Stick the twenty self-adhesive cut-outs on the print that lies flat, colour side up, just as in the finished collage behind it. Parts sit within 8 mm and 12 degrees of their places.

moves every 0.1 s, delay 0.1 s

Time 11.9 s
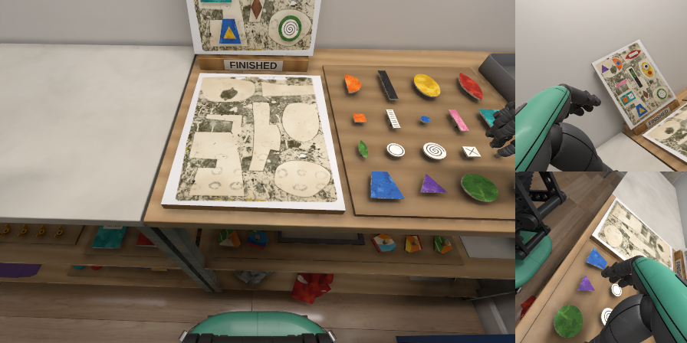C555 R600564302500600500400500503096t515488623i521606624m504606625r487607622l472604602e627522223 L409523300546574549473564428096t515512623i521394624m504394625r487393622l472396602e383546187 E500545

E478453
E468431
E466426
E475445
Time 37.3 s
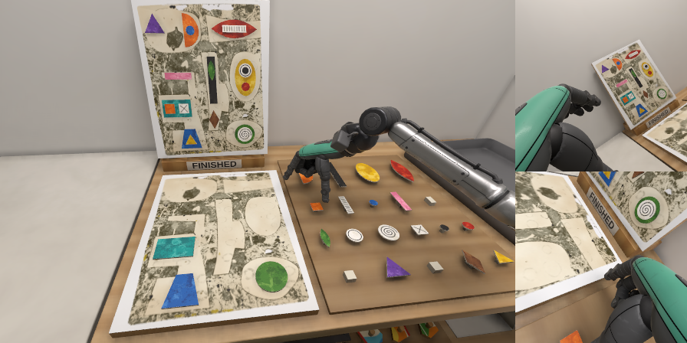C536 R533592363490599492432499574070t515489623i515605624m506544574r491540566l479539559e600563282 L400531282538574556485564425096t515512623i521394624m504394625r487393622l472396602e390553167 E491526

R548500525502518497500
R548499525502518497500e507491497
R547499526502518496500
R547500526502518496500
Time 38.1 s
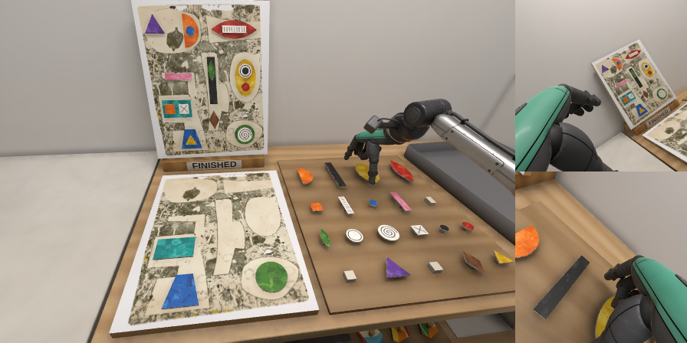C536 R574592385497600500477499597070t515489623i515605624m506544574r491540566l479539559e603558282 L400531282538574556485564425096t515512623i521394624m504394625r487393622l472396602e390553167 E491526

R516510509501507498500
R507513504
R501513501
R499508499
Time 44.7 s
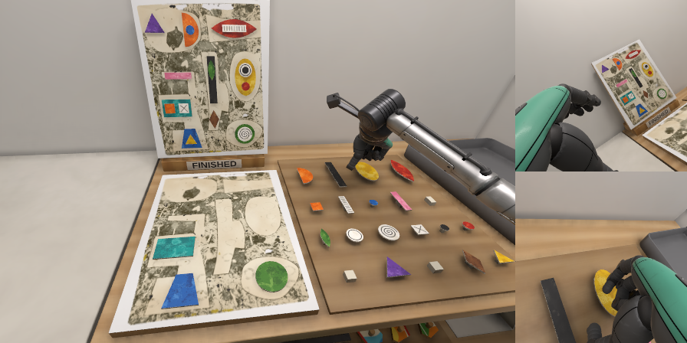C536 R568590384488599510565500576026t515518612i516575613m506544572r490540564l479539558e596561286 L400531282538574556485564425096t515512623i521394624m504394625r487393622l472396602e390553167 E491526

R515499510501520500500
R514500509500520500500
R514500509501520500500
R514499510501519500500
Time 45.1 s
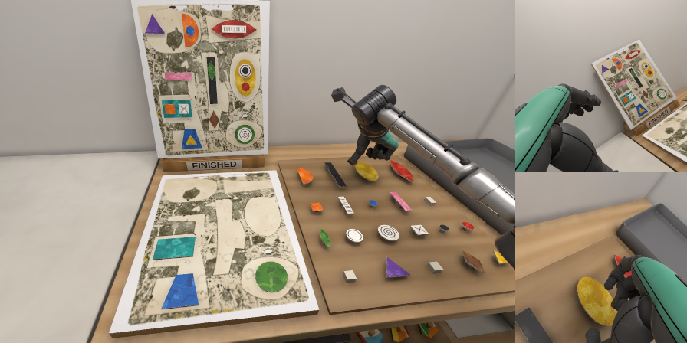C536 R575590389492599514586500551035t515512611i515581612m506544574r490541566l479539560e590559291 L400531282538574556485564425096t515512623i521394624m504394625r487393622l472396602e390553167 E491526

R515499510501519500500
R515499510501519500500
R514499510501518500500
R512499508501514500500
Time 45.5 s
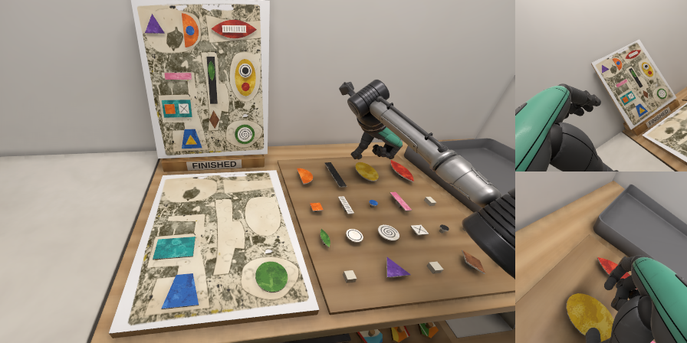C536 R582590393495599516597501525035t515512611i515581612m506544574r490541566l479539560e581556296 L400531282538574556485564425096t515512623i521394624m504394625r487393622l472396602e390553167 E491526

R507499505501508500500
hold
R501500500
hold
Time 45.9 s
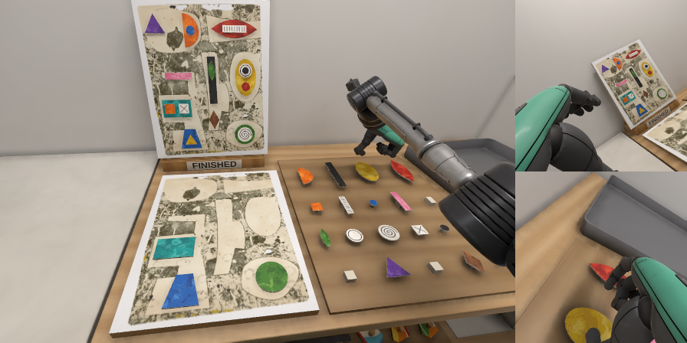C536 R585590395497598518599501511035t515512611i515581612m506544574r490541566l479539560e574552299 L400531282538574556485564425096t515512623i521394624m504394625r487393622l472396602e390553167 E491526

hold
Rt500498503i499503504
Rt502492510i499511511
Rt502484513i499519512
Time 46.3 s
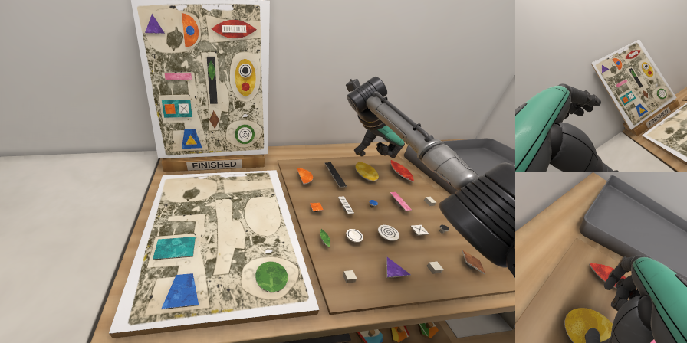C536 R585590395497598518599501511038t516511613i515583615m506544574r490541566l479539560e574552299 L400531282538574556485564425096t515512623i521394624m504394625r487393622l472396602e390553167 E491526

Rt499480508i501516507
Rt499485502
Ri501505499
Rt499496499
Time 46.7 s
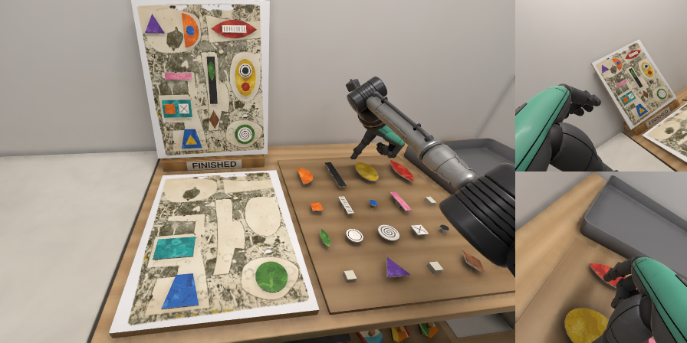C536 R585590395497598518599501511068t516490623i515602624m506544574r490541566l479539560e574552299 L400531282538574556485564425096t515512623i521394624m504394625r487393622l472396602e390553167 E491526

Rt499498500
hold
hold
hold
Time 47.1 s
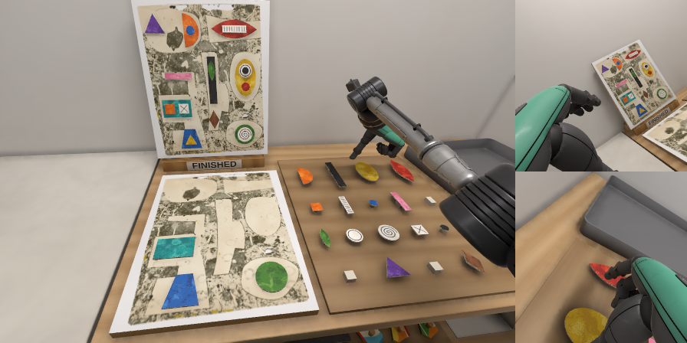C536 R585590395497598518599501511072t515487623i515605623m506544574r490541566l479539560e574552299 L400531282538574556485564425096t515512623i521394624m504394625r487393622l472396602e390553167 E491526

hold
R499500498501501500500t500501500i500496501
R498500496502501500500t500506502i500487502
R497500495503501500500t500512502i500482502
R497500494504501500500t500515501
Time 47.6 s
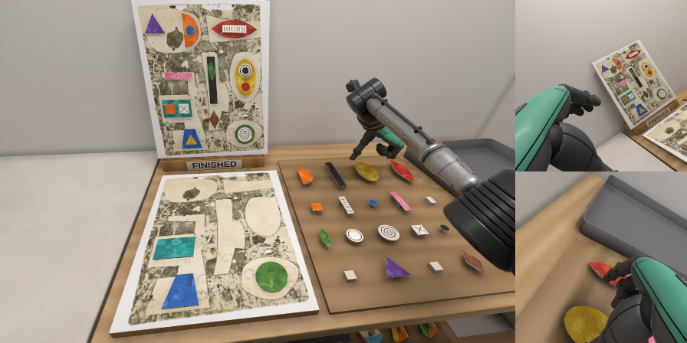C536 R585590395497598520599501511064t515491624i515596625m506544574r490541566l479539560e576553299 L400531282538574556485564425096t515512623i521394624m504394625r487393622l472396602e390553167 E491526

R496501493504501501500i500495500
R497501493504502501500i500501500
R497502493504502501500t500507501i500489500m500500499r500500499l500500499
R497502494505501500500t500501500i500499500m500499500r500499500l501500500
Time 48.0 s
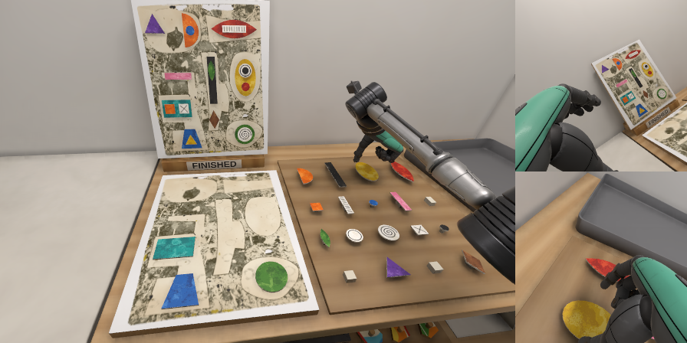C536 R583590392497597525600501509047t515504625i515588626m506544574r490541566l479539560e581557296 L400531282538574556485564425096t515512623i521394624m504394625r487393622l472396602e390553167 E491526

R497503495504501500500t500508500i500494500m500500499l500500499
R498504497503501501500t500499499i500505499m500500501r500500501l500500501
R499504499
R500503499i500504500
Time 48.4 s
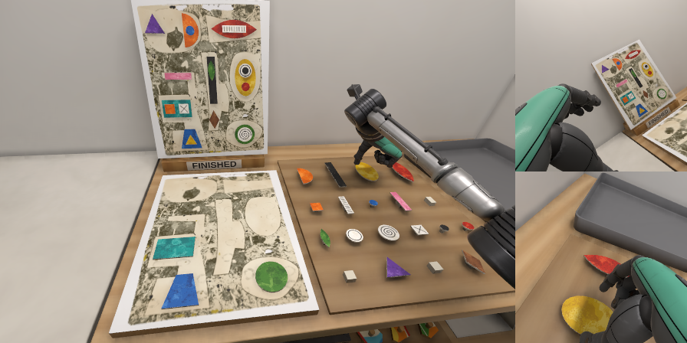C536 R582592391497595531600501507040t515509625i515584625m506543574r490540566l479539560e584560294 L400531282538574556485564425096t515512623i521394624m504394625r487393622l472396602e390553167 E491526

Rt500499500
hold
Rl500500499
hold
R500501500
R500507500
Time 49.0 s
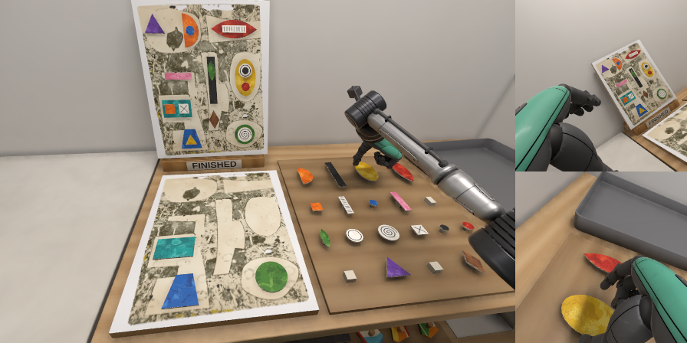C536 R582592390497595531600501507043t515507624i515587626m506543575r490540567l478539559e585561293 L400531282538574556485564425096t515512623i521394624m504394625r487393622l472396602e390553167 E491526

R500514500e501502499
R500517500
R501514500
R500508500
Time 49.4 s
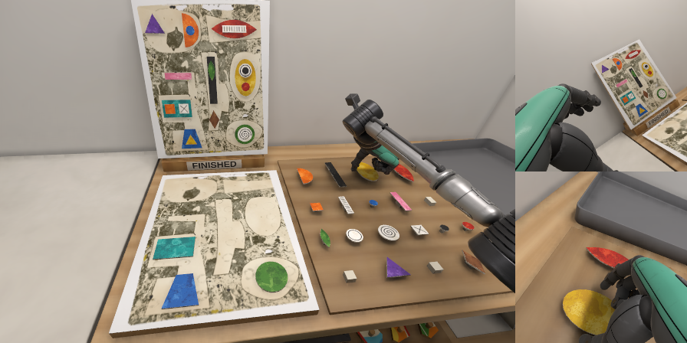C536 R582598390497595531600501507043t515507624i515587626m506543575r490540567l478539559e585562293 L400531282538574556485564425096t515512623i521394624m504394625r487393622l472396602e390553167 E491526

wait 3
R500500500
Rt500502500i500498500
Rt500505500i500496500
Ri500496500
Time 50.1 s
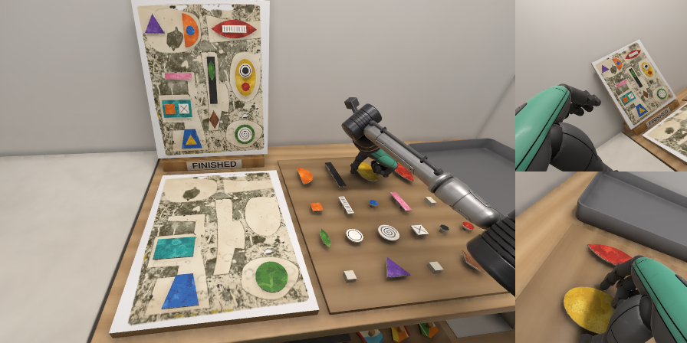C536 R582599391497595531600501507042t515508624i515585626m506543575r490540567l478539559e585563293 L400531282538574556485564425096t515512623i521394624m504394625r487393622l472396602e390553167 E491526

Rt500504500i500496500
Rt500504500i500495500
hold
Rt500499500i500499500
Rt500503500i500496500m500500498r500500498l500500499
Rm500500497r500500497l501500498
R500498500t500505500m500500497r500500497l501500497
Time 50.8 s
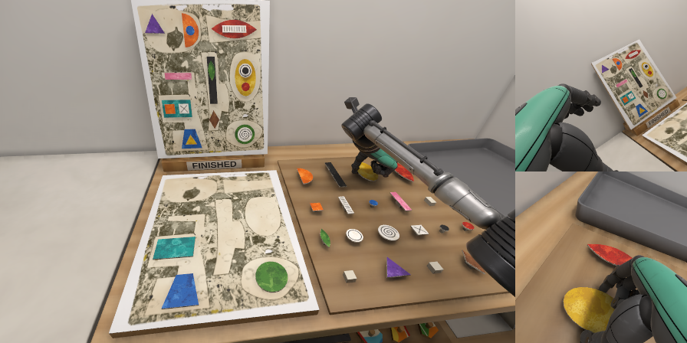C536 R582599391497595531600501507036t515511624i515580626m506544574r490540566l478539559e585563293 L400531282538574556485564425096t515512623i521394624m504394625r487393622l472396602e390553167 E491526

R500496500t500506500i500496500m500500497r500500497
R498491499m500500497l500501498
R495486497i501495499r500501498
R485485491499499499500t500504499m500500498
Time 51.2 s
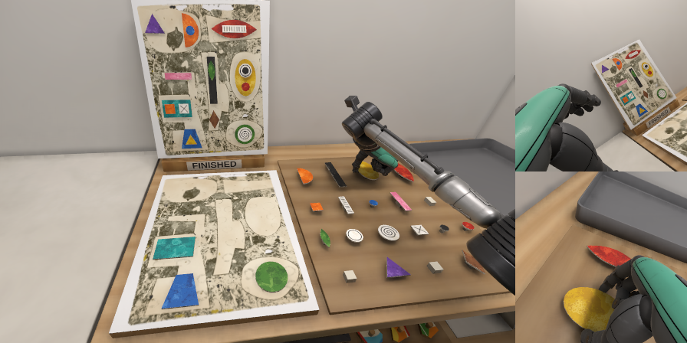C536 R582598391497595531600501507034t515513625i515580626m506544571r490540563l479539556e585562293 L400531282538574556485564425096t515512623i521394624m504394625r487393622l472396602e390553167 E491526

R473489484498499499500
R462494478497500500500
R456497475497500500500
R453499474497499500500e490506503
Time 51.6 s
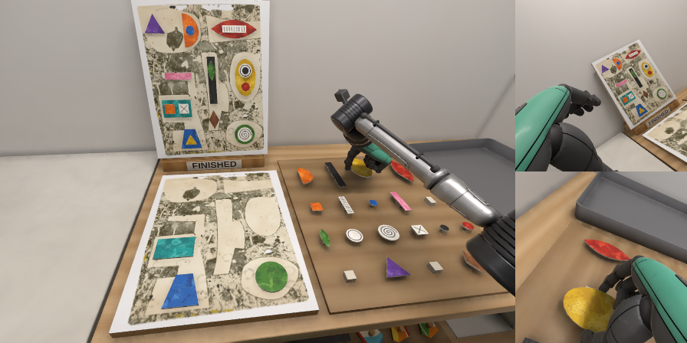C536 R572593385497596529600501508034t515512624i515580625m506544568r490541561l479540555e584563293 L400531282538574556485564425096t515512623i521394624m504394625r487393622l472396602e390553167 E491526

R452500473497499500500e489504504
R453499474497499500500e492489507
R453499475497499500500e496470511
R455499474497500500500e495460513
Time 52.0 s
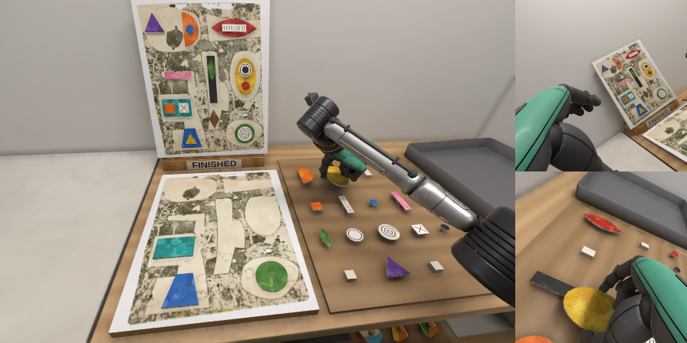C536 R552593373497597526600500509034t515512624i515580625m506544568r490541561l479540555e580563294 L400531282538574556485564425096t515512623i521394624m504394625r487393622l472396602e390553167 E491526

R455501472496500500500e489463513
R455499473496500500500e482467512
R454499474496500500500e476472510
R453499474496499501500e472476509
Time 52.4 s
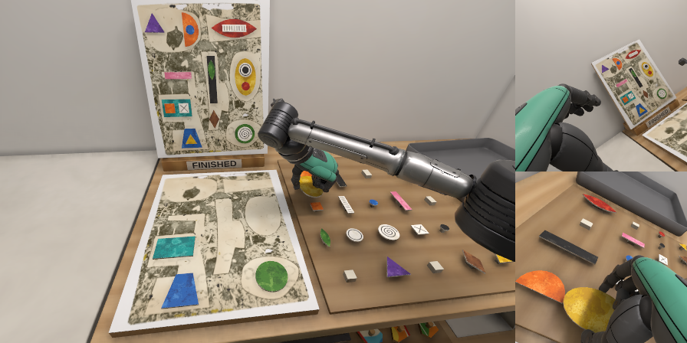C536 R533592362498598522600500509034t515512624i515580625m506544568r490541561l479540555e576548299 L400531282538574556485564425096t515512623i521394624m504394625r487393622l472396602e390553167 E491526

R454500473497499501500e469480508
R458503475497500500500e470483505
R462505479497500500500e470485503
R473509486t501505500i500496500e478489501
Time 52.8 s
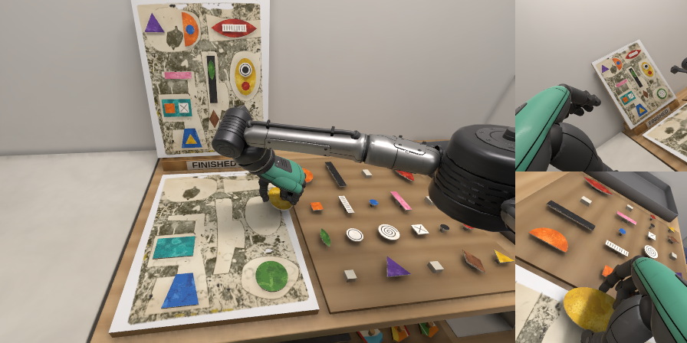C536 R514593351498598518600500510034t515512624i515580625m506544568r490541561l479540555e564540303 L400531282538574556485564425096t515512623i521394624m504394625r487393622l472396602e390553167 E491526

R485512491e485493501
R494510496499499500500e493494500
R499507499e497495500
Re499497500
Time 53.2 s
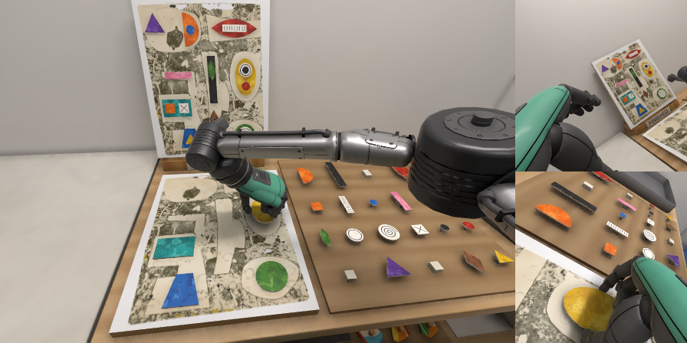C536 R506598347498599516599500510034t515513624i515580625m506544568r490541561l479540555e556536303 L400531282538574556485564425096t515512623i521394624m504394625r487393622l472396602e390553167 E491526

hold
hold
hold
Rt500502500i500497500
R500499500t500501500i500499500e500493499
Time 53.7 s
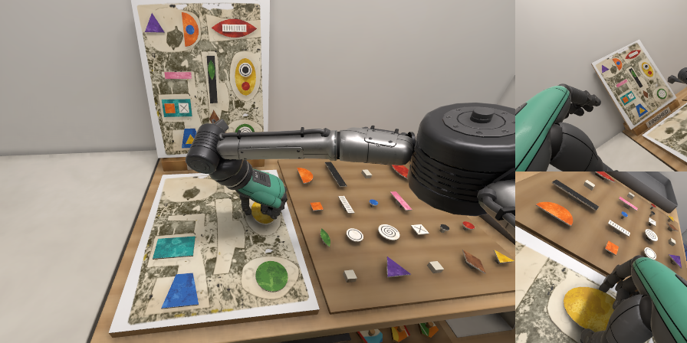C536 R506598347498599515599500511034t515513624i515580625m506544568r490541561l479540555e556535303 L400531282538574556485564425096t515512623i521394624m504394625r487393622l472396602e390553167 E491526

Rt500499500i500501500e498491499
R500498500t500498500i500502500
R500494500t500498500i500502500e499491499
R500491500t500497500i500503500e498488499
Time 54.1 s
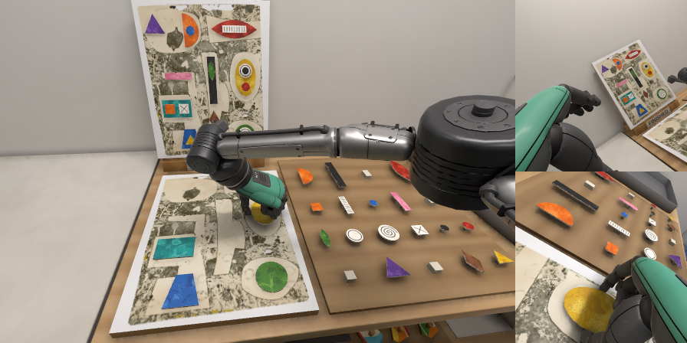C536 R505598347498599516599501511036t515511624i515582625m506544568r490541561l479540555e556533303 L400531282538574556485564425096t515512623i521394624m504394625r487393622l472396602e390553167 E491526

R500487500t500496500i500505500m500500502r500500502l500500501e498483498
R500486499i500504500m500500504l500500502e499482497
R500489500m500500505r500499503e498488498
Rr499500502l500500502e499495499
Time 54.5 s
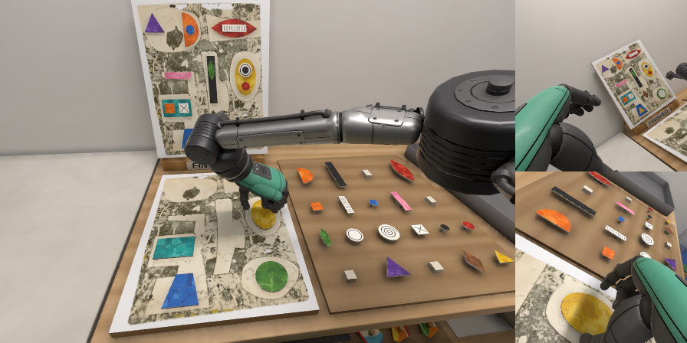C536 R505593347498599516599501511042t515508624i515586625m506543570r491541563l479540556e555526302 L400531282538574556485564425096t515512623i521394624m504394625r487393622l472396602e390553167 E491526

Rm500500502r499500502
Rr500500502
Rl500499501
Rt500498500i500503500
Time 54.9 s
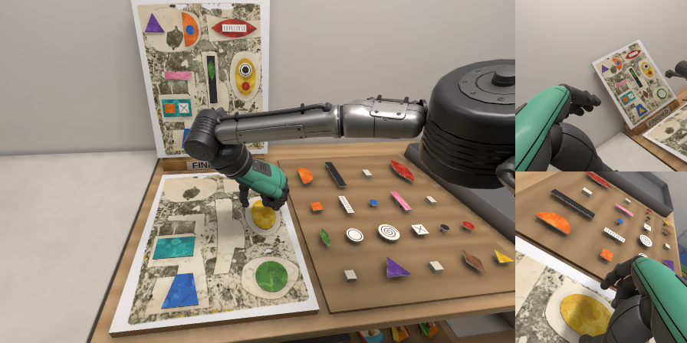C536 R505592347498599515599501511044t515507624i515587625m506543574r490540566l478540558e555525302 L400531282538574556485564425096t515512623i521394624m504394625r487393622l472396602e390553167 E491526

Rt500492501i500509501
Rt500486500i500515499
Rt500485499i501514498
Rt500489498
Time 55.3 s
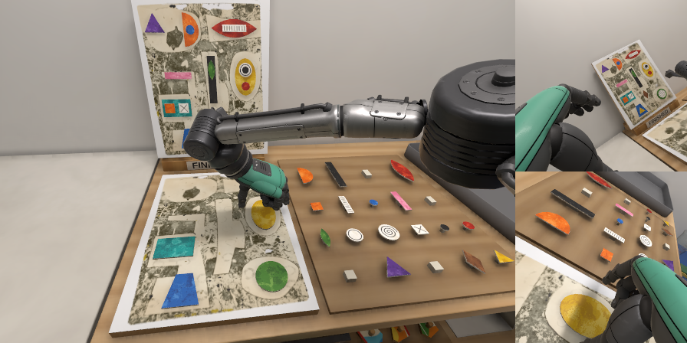C536 R505592347498599515599501511061t515496625i515599625m506543574r490540566l478539559e555525302 L400531282538574556485564425096t515512623i521394624m504394625r487393622l472396602e390553167 E491526

hold
hold
hold
R511500498499494500500t500503501i500498501
R521500495498487500500t500508501i499493501
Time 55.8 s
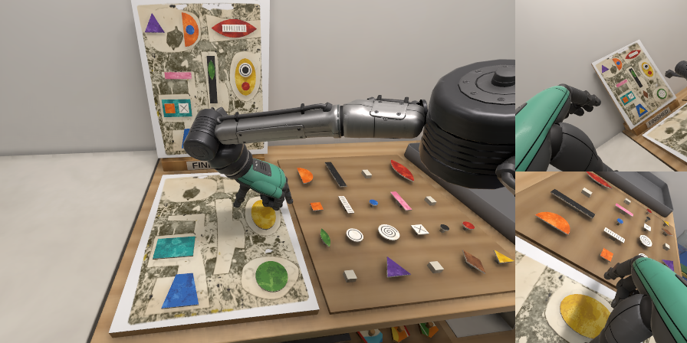C536 R505592347498599515599501511072t515488623i516605624m506543574r490540566l478539559e555525302 L400531282538574556485564425096t515512623i521394624m504394625r487393622l472396602e390553167 E491526

R528499493498483500500t500511501i499489501
R530499493498482499500t500512500i500489500
R531500494497481499500t500510497i500493498
R530500494497481499500t500511491i500491490e540493487
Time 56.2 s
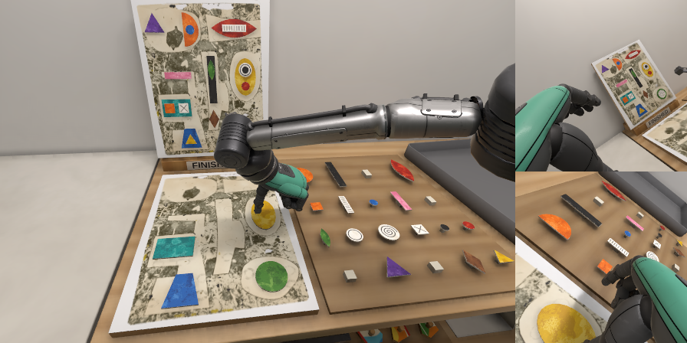C536 R516592344495599512595501532054t515499624i515593626m506543574r490540566l478539559e569523300 L400531282538574556485564425096t515512623i521394624m504394625r487393622l472396602e390553167 E491526

R530500494497481498500t501513484i501488483e538493485
R530499493498481498500t500509486i501489485e539496483
R530499493498481498500t500510491i501491492e541499479
R530499493498481498500t500504497i500497498e539500477
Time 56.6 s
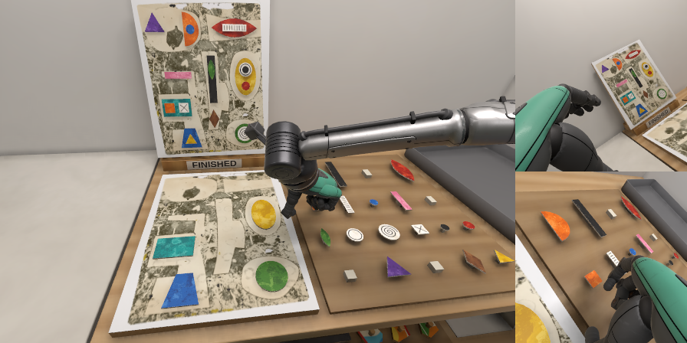C536 R528592341495600507582500558031t516515610i516578610m506543574r490540566l478539559e586520293 L400531282538574556485564425096t515512623i521394624m504394625r487393622l472396602e390553167 E491526

R530500493497481498500i501496499e539502474
R530500494498481498500t500501499
R530501494498481498500t500507498i501491497m500500498r500500498l501500499
R530500493498481498500t501503499i500499500m500500501r499500500l501500501
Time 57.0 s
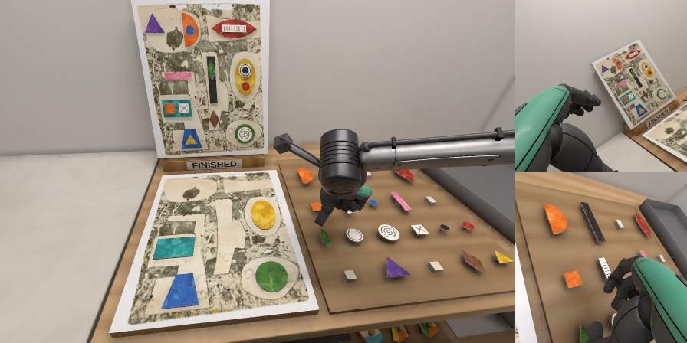C536 R541592339496600503562500578024t516519607i517573607m506543574r490540566l478539559e602522283 L400531282538574556485564425096t515512623i521394624m504394625r487393622l472396602e390553167 E491526

R530500493498481498500t501505499i501495499m500500499r500500499l501500500
R529499493499481498500t500499501i499504502m500500501r500500501l500500501e533524461
R530499493499480498500t500498501e528526458
R530500493499480497500m500500501
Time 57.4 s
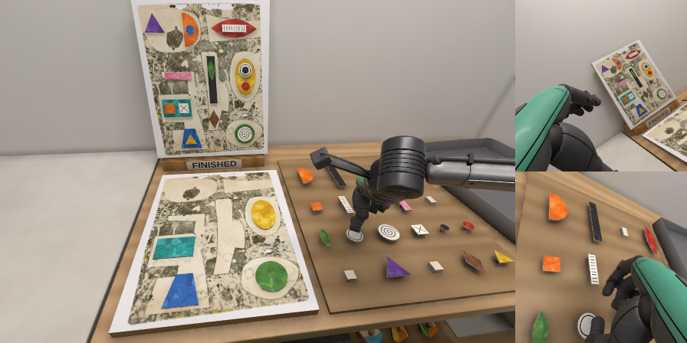C536 R554592336498600500538500593016t517524606i517568607m506543573r490540566l479539559e617529267 L400531282538574556485564425096t515512623i521394624m504394625r487393622l472396602e390553167 E491526

R530500493500481497500i500501500
R530501493500481497500
R529500493500480498500
R529499493499480498500
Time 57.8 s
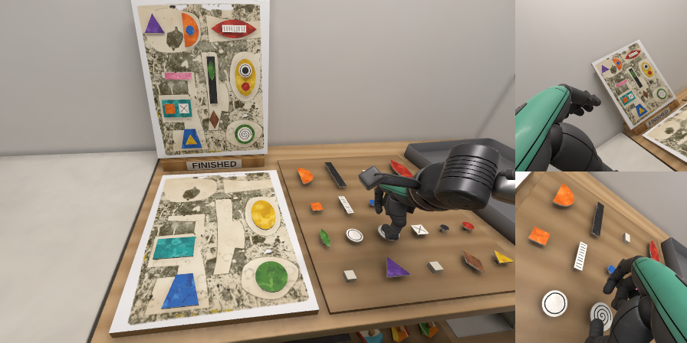C536 R567592333502600500510500599021t517522607i517572608m506543574r490540566l479539560e625539249 L400531282538574556485564425096t515512623i521394624m504394625r487393622l472396602e390553167 E491526

R530499493500481497500
R530500493500481497500
R530501493500480498500e500519470
R530500493500480498500
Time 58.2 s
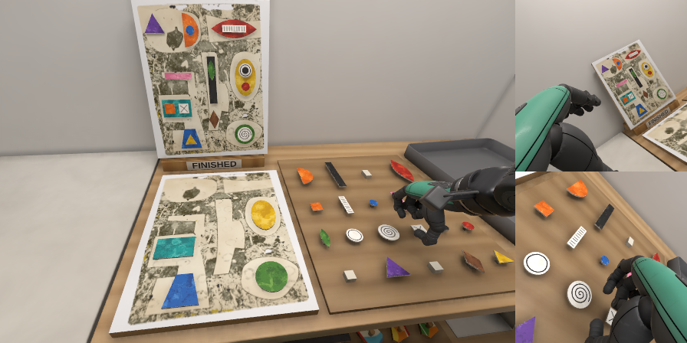C536 R579592330506600501482500598021t517522607i517572608m506543574r490540566l479539560e627547234 L400531282538574556485564425096t515512623i521394624m504394625r487393622l472396602e390553167 E491526

R529500493501480498500
R529500492501480497500
R530500493501480497500
R530499493501480498500
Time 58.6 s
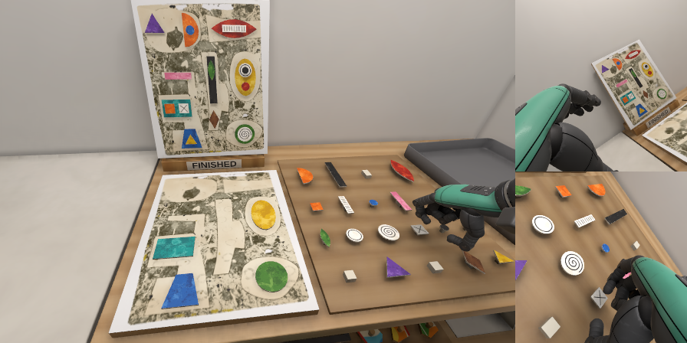C536 R592592327508600505455500589021t517522607i517572608m506543574r490540566l479539560e626553225 L400531282538574556485564425096t515512623i521394624m504394625r487393622l472396602e390553167 E491526

R530500493501480498500e498508493
R530500493502480498500e498508496
R530500493502480498500e499505499
R530499492502481498500e500501503
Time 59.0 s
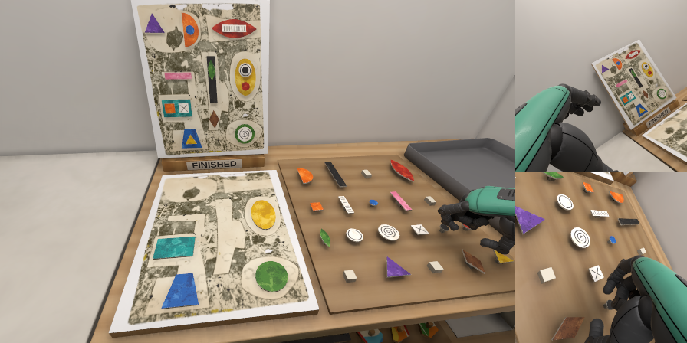C536 R605592324509599510431499573021t517522607i517572608m506543574r490540566l479539560e626555221 L400531282538574556485564425096t515512623i521394624m504394625r487393622l472396602e390553167 E491526

R530500492502481498500e500501504
R530499493502481499500e501499507
R527500494501483499500
R522500495501487499500
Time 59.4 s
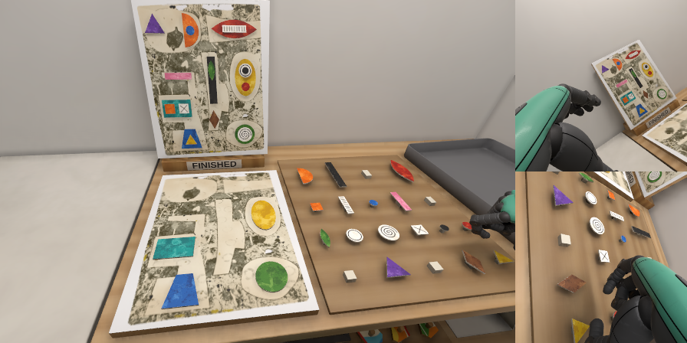C536 R617592321508598516414499551021t517522607i517572608m506543574r490540566l479539560e626556223 L400531282538574556485564425096t515512623i521394624m504394625r487393622l472396602e390553167 E491526

R512499497501493499500
R504500499
hold
R500500500
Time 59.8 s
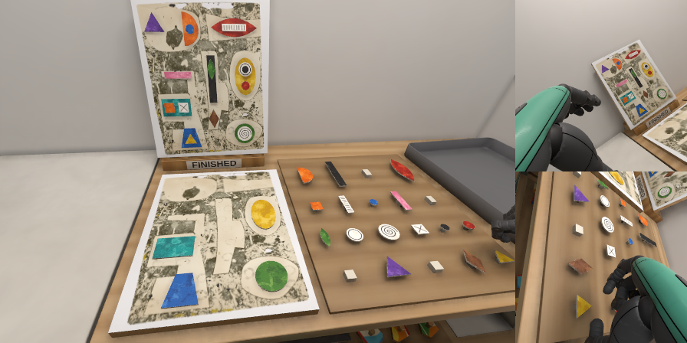C536 R623592319507598518408499540021t517522607i517572608m506543574r490540566l479539560e626555224 L400530282538574556485564425096t515512623i521394624m504394625r487393622l472396602e390553167 E491526

R500501500
R499510500
R499519500
R499522500
R499520499
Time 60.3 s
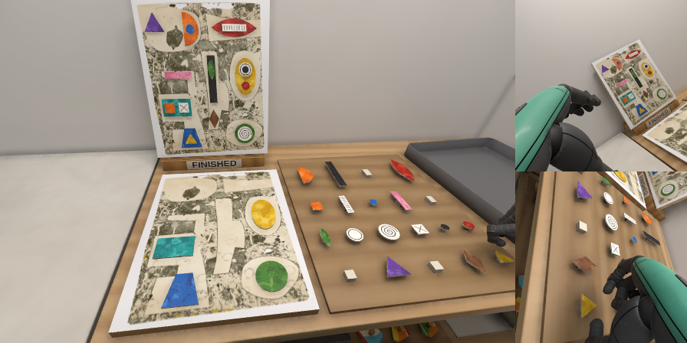C536 R623596319507598518409499540021t517522607i517572608m506543574r490540566l479539560e626555224 L400530282538574556485564425096t515512623i521394624m504394625r487393622l472396602e390553167 E491526

R499513499
R499507500
hold
R500501500
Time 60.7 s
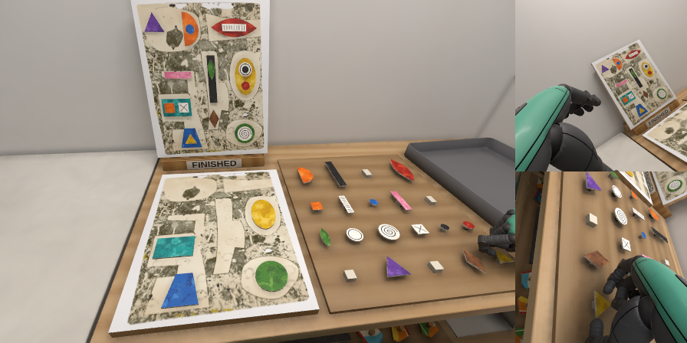C536 R623602319507598518409499541021t517522607i517572608m506543574r490540566l479539560e626555223 L400530282538574556485564425096t515512623i521394624m504394625r487393622l472396602e390553167 E491526

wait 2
Rt500503500i500497500
Rt501505500i501495500
Ri501495500
Ri500495500
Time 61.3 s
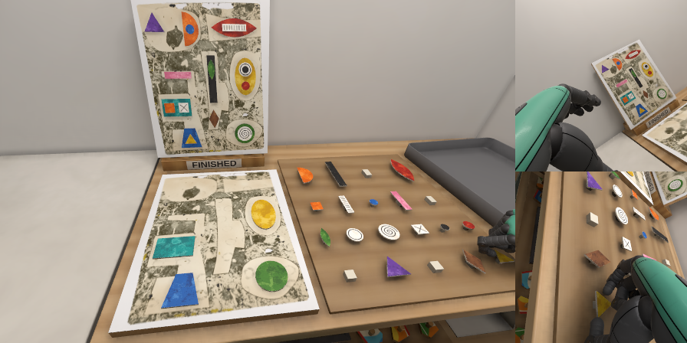C536 R623602319507598518409499541017t517524607i517569608m506543574r490540566l479539560e626555223 L400530282538574556485564425096t515512623i521394624m504394625r487393622l472396602e390553167 E491526

Rt499499500i500495500
Rt499497500i500495500
Rt500500499i501499499
Ri500499498m500500498r500500497l500500498
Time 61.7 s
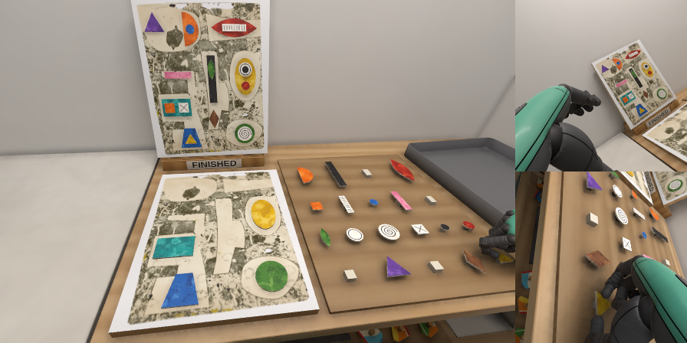C536 R623602319507598518409499541014t517525607i517564608m506543574r490540566l479539560e626555223 L400530282538574556485564425096t515512623i521394624m504394625r487393622l472396602e390553167 E491526

R501500500t500503499i500498498m500500497
Rm500500497r500500497l501500497
Rm500500497r500500497
R500498500m500500497r500501498l500501498
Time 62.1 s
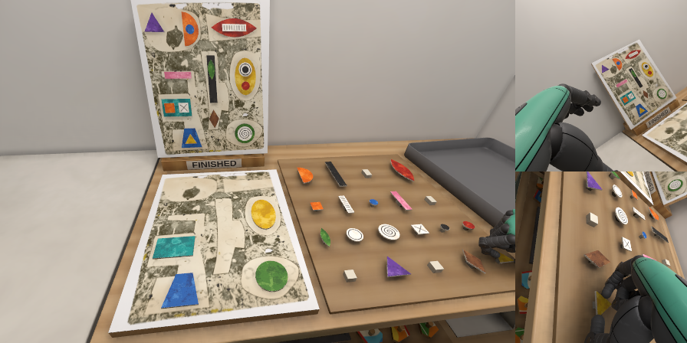C536 R623602319507598518409499541013t517526606i518565607m506543571r490540563l479539557e626555224 L400530282538574556485564425096t515512623i521394624m504394625r487393622l472396602e390553167 E491526

R500496500r500501498
R498491500e499504501
R493487499
R479487497
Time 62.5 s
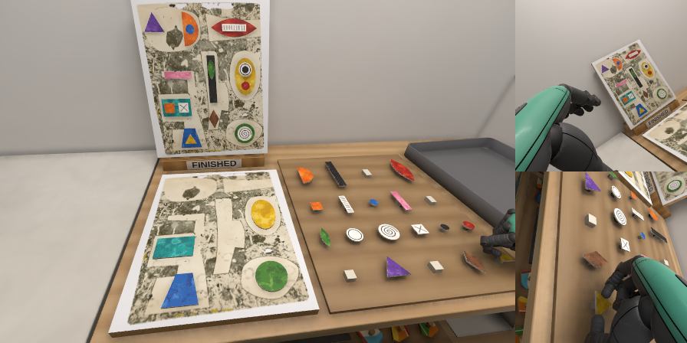C536 R622600319507598518409499541013t517526606i518565607m506543568r490541561l478540555e626556224 L400530282538574556485564425096t515512623i521394624m504394625r487393622l472396602e390553167 E491526

R464492495499500500500
R453495494
R447498493e498504492
R445499493e498505495
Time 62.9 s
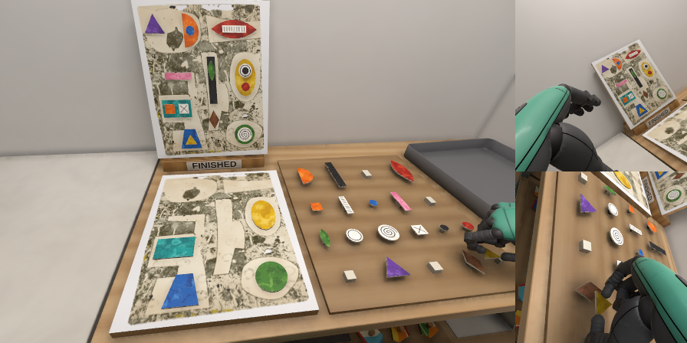C536 R609597318507598517409500541013t517526606i518565607m506543568r490541561l478540555e625557221 L400531282538574556485564425096t515512623i521394624m504394625r487393622l472396602e390553167 E491526

R445499493
R445500493
R444500493e502495506
R445500493e503493510
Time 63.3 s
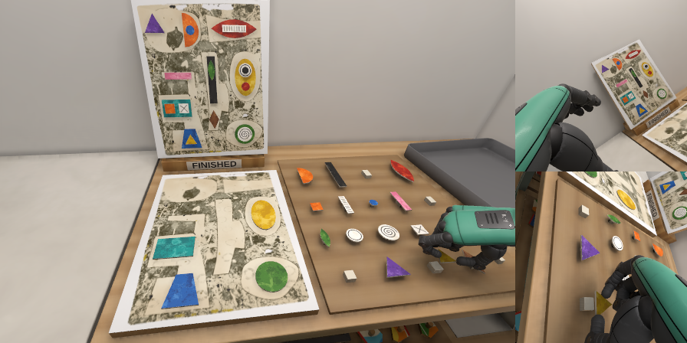C536 R586596315507598517409500541013t517526606i518565607m506543568r490541561l478540555e625556220 L400531282538574556485564425096t515512623i521394624m504394625r487393622l472396602e390553167 E491526

R445499493e504491515
R445500493
R445500494
R445499494
